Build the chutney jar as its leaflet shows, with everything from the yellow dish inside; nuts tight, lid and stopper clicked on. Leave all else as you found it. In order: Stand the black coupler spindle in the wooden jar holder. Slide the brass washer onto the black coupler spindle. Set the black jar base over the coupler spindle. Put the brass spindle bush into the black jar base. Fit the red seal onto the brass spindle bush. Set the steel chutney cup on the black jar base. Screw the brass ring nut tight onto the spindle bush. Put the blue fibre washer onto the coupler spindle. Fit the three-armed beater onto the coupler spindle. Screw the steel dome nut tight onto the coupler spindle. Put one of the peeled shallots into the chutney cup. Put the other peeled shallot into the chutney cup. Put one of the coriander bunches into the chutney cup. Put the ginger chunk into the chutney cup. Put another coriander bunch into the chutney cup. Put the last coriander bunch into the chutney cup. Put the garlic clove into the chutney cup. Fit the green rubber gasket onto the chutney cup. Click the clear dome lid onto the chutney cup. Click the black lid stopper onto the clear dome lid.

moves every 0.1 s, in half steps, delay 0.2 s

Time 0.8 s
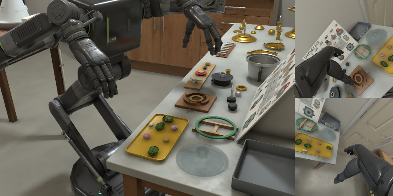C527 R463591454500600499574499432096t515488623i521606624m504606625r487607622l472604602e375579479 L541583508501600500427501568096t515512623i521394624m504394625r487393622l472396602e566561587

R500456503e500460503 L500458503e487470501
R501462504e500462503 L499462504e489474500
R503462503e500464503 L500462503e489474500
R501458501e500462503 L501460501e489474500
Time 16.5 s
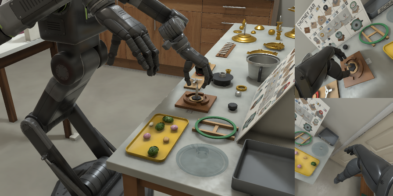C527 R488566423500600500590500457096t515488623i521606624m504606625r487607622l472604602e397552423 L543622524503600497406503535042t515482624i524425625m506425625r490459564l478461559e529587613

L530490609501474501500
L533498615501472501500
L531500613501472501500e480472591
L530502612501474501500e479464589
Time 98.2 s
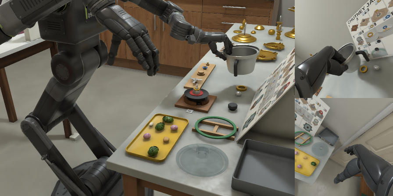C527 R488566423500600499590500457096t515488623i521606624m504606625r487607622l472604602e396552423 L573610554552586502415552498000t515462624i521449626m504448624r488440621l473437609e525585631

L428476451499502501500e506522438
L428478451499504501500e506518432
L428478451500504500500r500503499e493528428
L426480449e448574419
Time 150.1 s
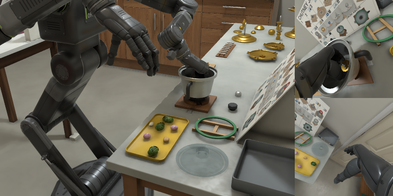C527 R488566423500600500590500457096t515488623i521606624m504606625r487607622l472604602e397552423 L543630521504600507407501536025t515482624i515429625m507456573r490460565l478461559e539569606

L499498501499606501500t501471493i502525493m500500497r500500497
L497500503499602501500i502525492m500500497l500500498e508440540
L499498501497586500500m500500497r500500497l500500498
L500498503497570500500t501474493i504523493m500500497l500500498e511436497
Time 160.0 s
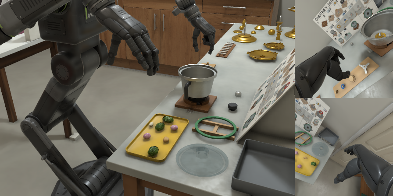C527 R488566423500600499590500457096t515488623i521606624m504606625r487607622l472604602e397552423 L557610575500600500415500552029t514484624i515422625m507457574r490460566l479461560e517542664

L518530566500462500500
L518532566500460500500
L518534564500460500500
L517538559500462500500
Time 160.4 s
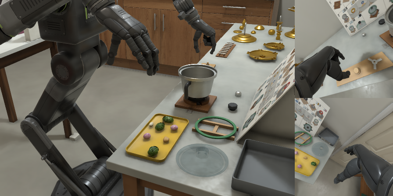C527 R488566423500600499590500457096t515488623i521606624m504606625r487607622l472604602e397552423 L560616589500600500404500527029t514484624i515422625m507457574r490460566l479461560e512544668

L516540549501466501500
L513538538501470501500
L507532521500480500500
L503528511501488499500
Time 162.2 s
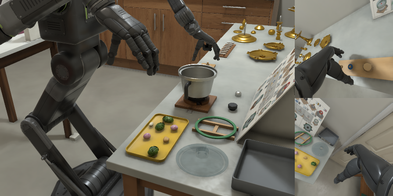C527 R488566423500600499590500457096t515488623i521606624m504606625r487607622l472604602e397552423 L564629602500600500400500494096t515512623i523395625m505400626r490460566l479461560e513546667

hold
Lm500499500
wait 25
L500500500t500497501i500501501m500501500
L500504500t500489502i500507501m500506500
L500512500t500484502i500511501m500512500
L500520500t500487500i500513500m500511499
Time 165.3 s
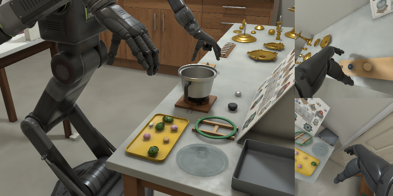C527 R488566423500600499590500457096t515488623i521606624m504606625r487607622l472604602e397552423 L564629602500600500400500494096t515511623i524396625m506394626r490460566l479461560e513546667

L499526501501500499500t500491500i500511500m500511500
L499530501t500492499i500511500m500512500
L500528500t500488500i500511500m500512500e514506486
L500526500t500488500i500511500m500512500e513500490
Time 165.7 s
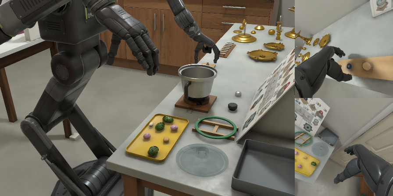C527 R488566423500600499590500457096t515488623i521606624m504606625r487607622l472604602e397552423 L564634602500600500400500494070t515495625i523411626m506408625r490460566l479461560e515548666

L501520499t500490500i500506500m500511500
L500516500m500503500l500500499
L500510500t500502500i500502500m500501500l500499500
Lt500502500i500501500m500501500
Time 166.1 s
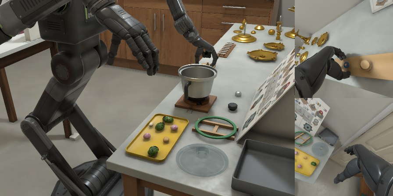C527 R488566423500600499590500457096t515488623i521606624m504606625r487607622l472604602e397552423 L564639602500600500400500494044t515482625i523423626m506423625r490460566l479461560e517548664

Lt501491499i500506499m500507499r500500499l500500499
Lt501479496i499511498m500512497r500500497l501500497
Lt502472493i499514497m500514496
Lt499506501i500498501m500497501r500500501l500500501
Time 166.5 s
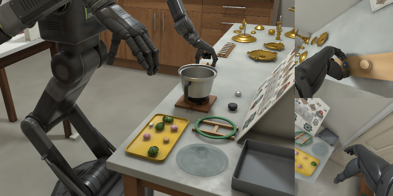C527 R488566423500600499590500457096t515488623i521606624m504606625r487607622l472604602e397552423 L564640602500600500400500493037t515479624i523426625m506427625r490460565l478461559e517549663

Lt499516503i501493502l500500502
Lt499519503i501492502m500491503
Lt500510501m500497501l500500501
L500500500t500499500i501500500m500501500
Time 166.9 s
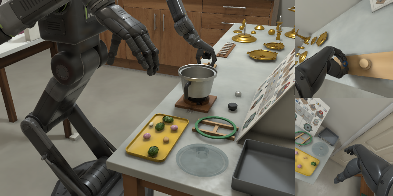C527 R488566423500600499590500457096t515488623i521606624m504606625r487607622l472604602e397552423 L564640602500600500400500494034t515477624i523428626m506427625r490460565l479461559e517549663

L500498500t500488500i500509500m500508500
Lt500485500i500514500m500513500
Lt500487500i499508500m500512500
L500498500t500494499i500507499m500506499
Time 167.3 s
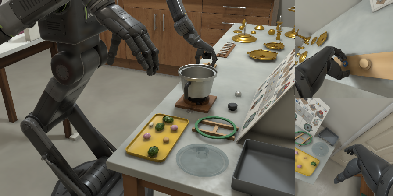C527 R488566423500600499590500457096t515488623i521606624m504606625r487607622l472604602e397552423 L564640602500600500400500493031t515476625i524431626m506430626r490460566l478461559e517549664

Lt500499499
Lt501494498i499507498m500503498r500500499l501500499
Lt501490497i499507498m500505498r500500497l501500497
Lt501489497
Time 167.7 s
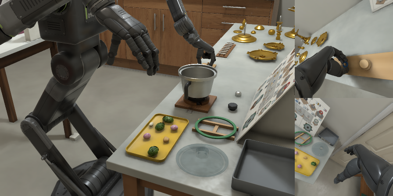C527 R488566423500600499590500457096t515488623i521606624m504606625r487607622l472604602e397552423 L564639602500600500400500493018t515471625i524438626m506437625r490460566l478461559e517549664

Lr500500497
Lr500500497l501500498
Ll501499498
Lr500500497l500499498
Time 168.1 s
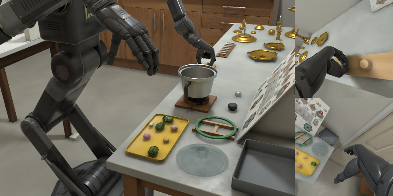C527 R488566423500600499590500457096t515488623i521606624m504606625r487607622l472604602e397552423 L564639602500600500400500493016t515469624i524439626m506437625r490460562l479461556e517549664

Lr500500497l500500498
hold
Lr500499498l500499498
hold
hold
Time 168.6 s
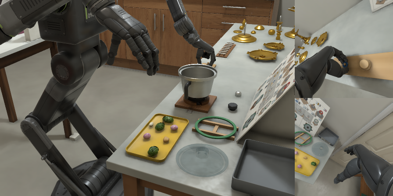C527 R488566423500600499590500457096t515488623i521606624m504606625r487607622l472604602e397552423 L564639602500600500400500493016t515469624i525439626m506437625r491459558l479459552e517549664

L500484500t502490497r499499499l500499499
L500468497
L496448482
L490436462500504500500r500499499
L484432436500508500500
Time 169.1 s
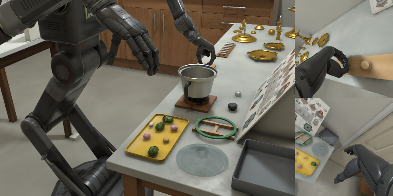C527 R488566423500600499590500457096t515488623i521606624m504606625r487607622l472604602e397552423 L564634601500600500400500493016t515469624i525439626m506437625r490459557l478458552e516547665

L480436421499508501500
L477438409500508503500e547488456
L476442408501508501500e552486448
L476444405500510500500e554486438
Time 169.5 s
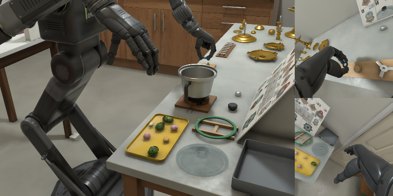C527 R488566423500600499590500457096t515488623i521606624m504606625r487607622l472604602e397552423 L560621586500600500400500498016t515469624i525439626m506437625r490458556l478458551e521546660

L475450407500510500500e552486434
L475452404500510500500e554486421
L475456404500508500500e551486415
L475460401500508500500e548482407
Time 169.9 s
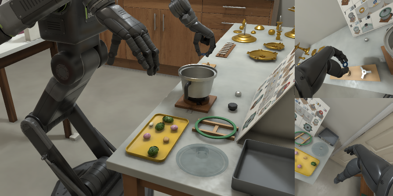C527 R488566423500600499590500457096t515488623i521606624m504606625r487607622l472604602e397552423 L555610567500600500400500505016t515469624i525439626m506437625r490458556l478458551e532543646

L475462398500510500500
L473472397500510500500
L473480397499510501500
L473498400499508501500e521502397
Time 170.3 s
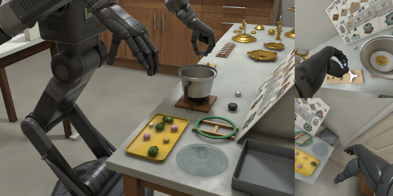C527 R488566423500600499590500457096t515488623i521606624m504606625r487607622l472604602e397552423 L550603546500600500401500512016t515469624i525439626m506437625r490458556l478458551e541540626

L473514402500510500500e514510395
L476542419499508499500e507524411
L482564439499508499500e501538431
L490572465500508500500e499542459
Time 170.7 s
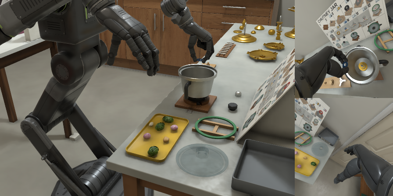C527 R488566422500600499590500457096t515488623i521606624m504606625r487607622l472604602e397552423 L545606527500600500402500518016t515469624i525439626m506437625r490458556l478458551e544542605

L497562486e497536480
L499548499497504500500e497526494
L497528503
L499512504
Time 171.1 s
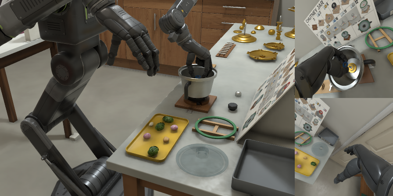C527 R488566423500600499590500457096t515488623i521606624m504606625r487607622l472604602e397552423 L543619521500600500402500522016t515469624i525439626m506437625r490458556l478458551e544549599

hold
hold
hold
hold
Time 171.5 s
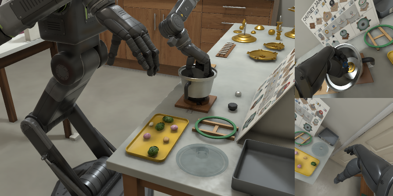C527 R488566423500600500590500457096t515488623i521606624m504606625r487607622l472604602e397552423 L543621522500600500403500522016t515469624i525439626m506437625r490458556l478458551e544550600

hold
hold
hold
L500498503
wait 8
L497500503
L494506503
L493514501
L496520501
L499522501500498500500
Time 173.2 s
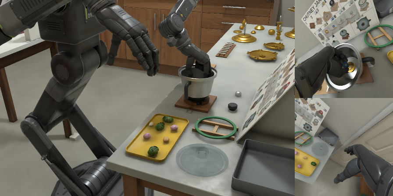C527 R488566423500600500590500457096t515488623i521606624m504606625r487607622l472604602e397552423 L543622522500600500403500522016t515469624i525439626m506437625r490458556l478458551e543551599

L500522503
L500516503
L500508503
hold
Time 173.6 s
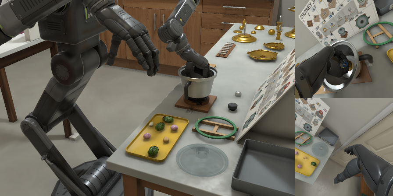C527 R488566423500600500590500457096t515488623i521606624m504606625r487607622l472604602e397552423 L542627522500600500402500522016t515469624i525439626m506437625r490458556l478458551e543554599

hold
Lt500495499i499503499m500502500
Lt499500500i500501500m500501500
Lt500501500i500499500m500499500
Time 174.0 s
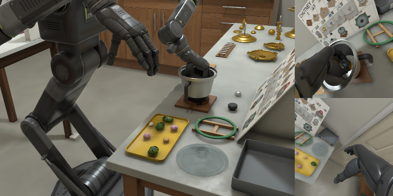C527 R488566423500600500590500457096t515488623i521606624m504606625r487607622l472604602e397552423 L543627522500600500402500521016t515470624i524439626m506438625r490458556l478458551e543554599

Lt500501500i500498500m500498500
Lt501501500i500497500m500497500
Lt500502500i500497500m500496501
Lt500503500i500497500m500495501
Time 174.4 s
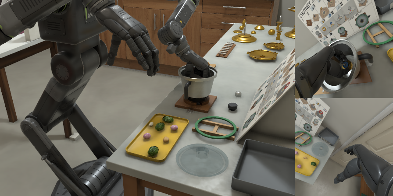C527 R488566423500600500590500457096t515488623i521606624m504606625r487607622l472604602e397552423 L542627522500600500402500522020t515472624i524437626m506437624r490458556l478458551e543554599

L500500503t500502500m500494501
Lt500500499m500494501
Lt500499500i500497500m500499500r500500503l500501501
Li499498500r500501504l501503503
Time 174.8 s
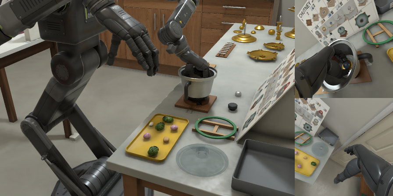C527 R488566423500600500590500457096t515488623i521606624m504606625r487607622l472604602e397552423 L542627522500600500402500522027t515474624i525434626m506431625r490458556l478458551e543555599

Lt500501500r500503505l500502505
Lr500501505l500501503
Lr500500504l500500502
Lr500499503l501500502
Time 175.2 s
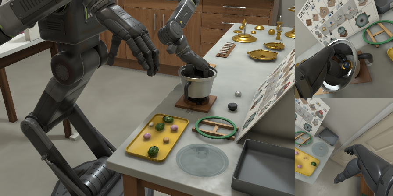C527 R488566423500600500590500457096t515488623i521606624m504606625r487607622l472604602e397552423 L542627522500600500402500522027t515474624i524432626m506432625r490460562l478461556e543555599

L500498503500502500500r500500502
L500498503500506500500r500500502
L500498503500510500500l500500502
L500498503500512500500
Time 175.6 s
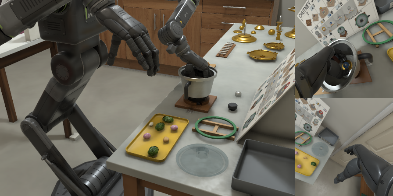C527 R488566423500600500590500457096t515488623i521606624m504606625r487607622l472604602e397552423 L542627522500600500403500523028t515475624i524432626m506432625r490460565l479461558e543554599

L500498500500512500500
L501498499500508500500
L504498499
L504498501
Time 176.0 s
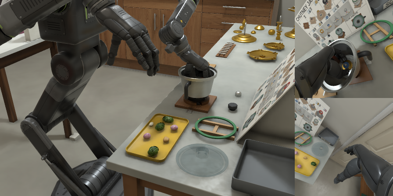C527 R488566423500600499590500457096t515488623i521606624m504606625r487607622l472604602e397552423 L542627522500600500405500531028t515475624i524432626m506432625r490459566l479461559e543554601

L503498506
L501498507
L499498507m500499501
L496498507
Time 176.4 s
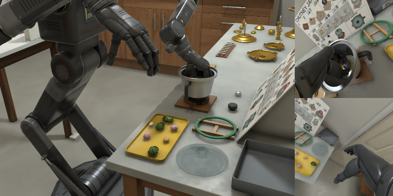C527 R488566423500600500590500457096t515488623i521606624m504606625r487607622l472604602e397552423 L543627522500600500405500531027t515475624i524432626m506433625r490459566l479461559e543554601

L494500506
L494500503
L494498500
L494498497
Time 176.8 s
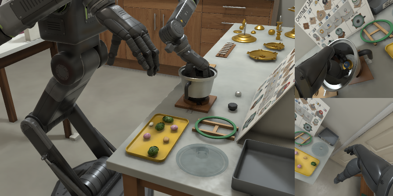C527 R488566423500600500590500457096t515488623i521606624m504606625r487607622l472604602e397552423 L542628522500600500405500531028t515475624i524432626m506432626r490459566l479461559e543554602

L494498497e501494493
L497498497
L501498496
L503498497
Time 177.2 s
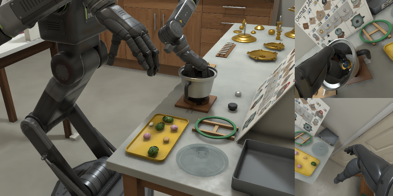C527 R488566423500600500590500457096t515488623i521606624m504606625r487607622l472604602e397552423 L542627522500600500405500531028t515475624i524432626m506432626r490459566l479461559e543553600

L506498500
L506498503
L507498504
L504498507
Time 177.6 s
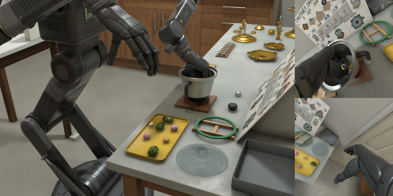C527 R488566423500600500590500457096t515488623i521606624m504606625r487607622l472604602e397552423 L542627521500600500405500531028t515475624i524432626m506432626r490459566l479461559e543553600

hold
L497498506
L496498504m500500499
L494500503
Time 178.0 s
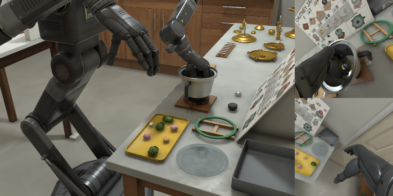C527 R488566423500600500590500457096t515488623i521606624m504606625r487607622l472604602e397552423 L543627522500600500405500531028t515475624i524432626m506432626r490459566l479461559e543553601

hold
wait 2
L501498501
hold
L504500501
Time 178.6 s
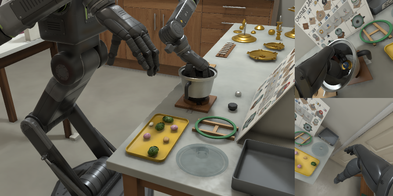C527 R488566423500600500590500457096t515488623i521606624m504606625r487607622l472604602e397552423 L542628522500600500405500531028t515475624i524432626m506432625r490459566l479461559e543554601

L504500501
L504500501
L504498501m500500501
hold
